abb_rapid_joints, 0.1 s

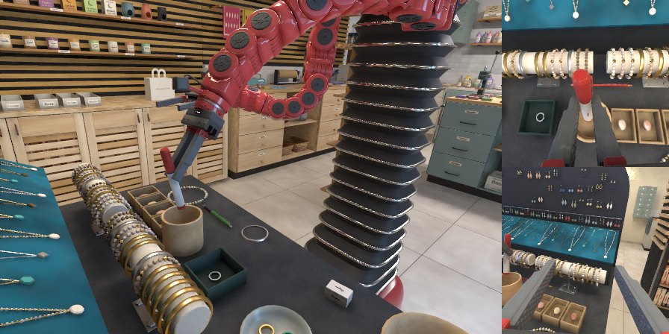R joints 44 1 -9 27 59 -23 113, 655 -276 252, 96 29 -7, 29 -96 -1, 80. L joints 17 33 -26 -10 -35 -11 -111, 792 26 172, 61 9 -79, 11 -99 -3, 16. Torso joints 748. Camera 1012 511 385, -61 -71 -36, -77 64 4
T_ROB_R: MoveAbsJ [44.1,1.1,-8.7,26.7,59.4,-22.9,112.6], vmax, fine, tool0;
T_ROB_R: g_MoveTo 80.0;
T_ROB_L: MoveAbsJ [16.5,33.3,-26.2,-9.8,-35.0,-11.2,-111.2], vmax, fine, tool0;
T_ROB_L: g_MoveTo 15.7;
Set_torso [748.4];

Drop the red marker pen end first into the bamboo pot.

T_ROB_L: MoveAbsJ [16.6,32.8,-26.0,-9.5,-36.1,-11.5,-110.8], vmax, fine, tool0;
T_ROB_L: g_MoveTo 0.2;
